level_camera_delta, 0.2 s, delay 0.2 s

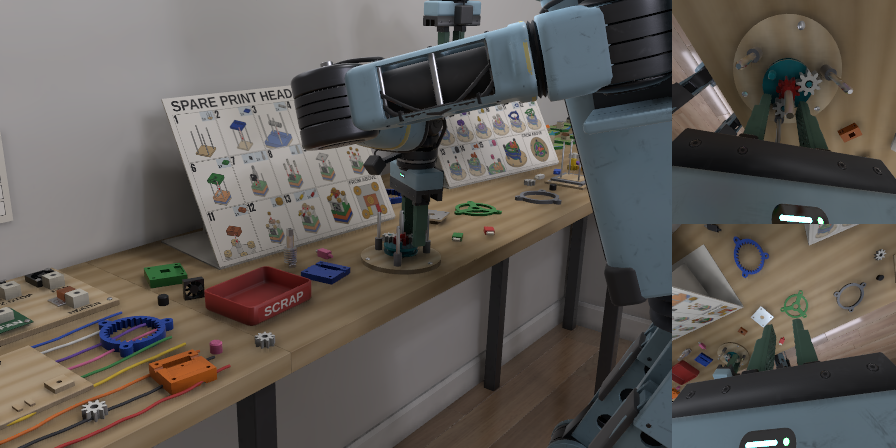R 232 131 1497, -1 100 0, 85 1 52, 23. L 131 388 1158, 0 100 0, -32 0 95, 33. Base. Camera 429, 0 30 95, 100 0 0

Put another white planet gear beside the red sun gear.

L500490500500500500507 B500500500
